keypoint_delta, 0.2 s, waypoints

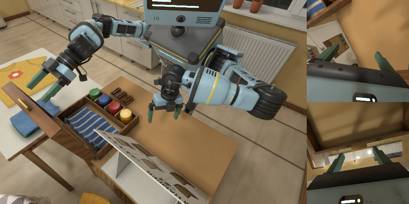R -376 405 402, -59 36 -72, 77 0 -64, 85. L 51 593 439, -12 98 -14, 95 16 28, 110. Base. Camera 757, 1 75 67, 100 -2 0

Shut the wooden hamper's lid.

R498498497500491493504497498 L506501499503499501502502502 B500500500
